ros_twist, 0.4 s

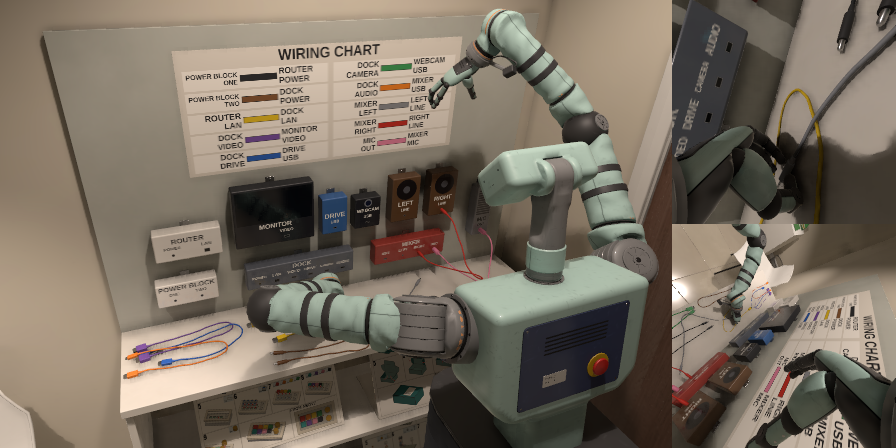R 534 -81 606, 44 -29 -85, 27 94 -19, 81, tips 13 -10 103, 18 89 104, 3 90 105. L 570 297 -1, 11 35 -93, -96 29 -1, 8, tips 14 -25 90, 15 -54 91, 6 -36 63. Base. Camera -504 613 921, 82 -31 -48, -35 -94 1

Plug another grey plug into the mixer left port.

right_twist: {linear: {x: 0.000, y: 0.000, z: 0.000}, angular: {x: 0.00, y: 0.00, z: 0.00}}
right_gripper: {position: 0.081}
right_thumb: {thumb_x: 0.000, thumb_y: 0.000, thumb_z: 0.000}
right_index: {index_x: 0.000, index_y: 0.000, index_z: 0.000}
right_middle: {middle_x: 0.000, middle_y: 0.000, middle_z: 0.000}
left_twist: {linear: {x: 0.000, y: 0.000, z: 0.000}, angular: {x: 0.00, y: 0.00, z: 0.00}}
left_gripper: {position: 0.001}
left_thumb: {thumb_x: 0.000, thumb_y: -0.010, thumb_z: 0.000}
left_index: {index_x: 0.001, index_y: 0.016, index_z: -0.002}
left_middle: {middle_x: 0.000, middle_y: 0.000, middle_z: 0.000}
cmd_vel: {linear: {x: 0.000, y: 0.000}, angular: {z: 0.000}}
